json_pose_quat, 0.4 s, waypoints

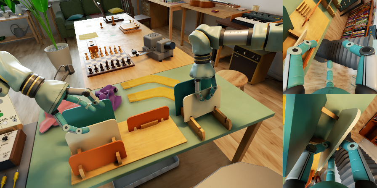R 499 -354 120, -23 5 -97, -96 18 24, 10, tips 0 -6 146, 17 9 148, -9 10 146. L 524 84 242, -37 -64 -67, -34 -58 74, 76, tips 0 46 147, 40 -23 147, -40 -23 147. Base. Camera 137 108 574, 71 -35 -61, -50 -87 -8
{"right": {"position": [0.499, -0.354, 0.120], "rotation": [0.076, 0.635, -0.763, -0.093], "gripper": 0.010, "thumb": [0.000, -0.006, 0.146], "index": [0.017, 0.009, 0.148], "middle": [-0.009, 0.010, 0.146]}, "left": {"position": [0.524, 0.084, 0.242], "rotation": [0.392, 0.882, -0.239, -0.105], "gripper": 0.076, "thumb": [0.000, 0.046, 0.147], "index": [0.040, -0.023, 0.147], "middle": [-0.040, -0.023, 0.147]}, "base": [0.000, 0.000, 0.000]}

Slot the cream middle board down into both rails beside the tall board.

{"right": {"position": [0.497, -0.356, 0.118], "rotation": [0.063, 0.623, -0.774, -0.093], "gripper": 0.008, "thumb": [0.000, 0.010, 0.137], "index": [0.017, -0.002, 0.145], "middle": [-0.008, -0.003, 0.143]}, "left": {"gripper": 0.077}}
